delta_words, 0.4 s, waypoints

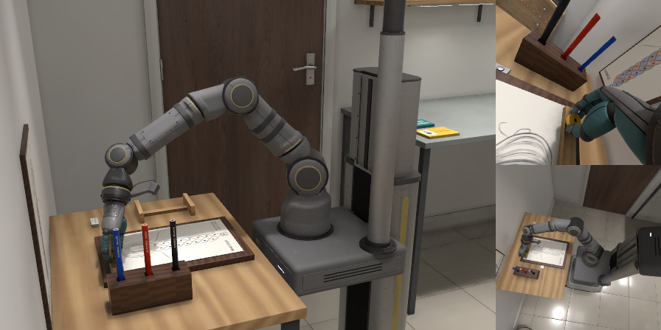R -296 567 1062, 0 100 -6, -13 -6 -99, 17, tips 11 24 104, 19 53 104, 3 55 105. Base. Camera 613, 0 32 95, 100 1 0

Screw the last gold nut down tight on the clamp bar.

R left 1 down 2 near 1 tipaway 1 cw 43 close 17t508534483i498481492m501486494 B500500500
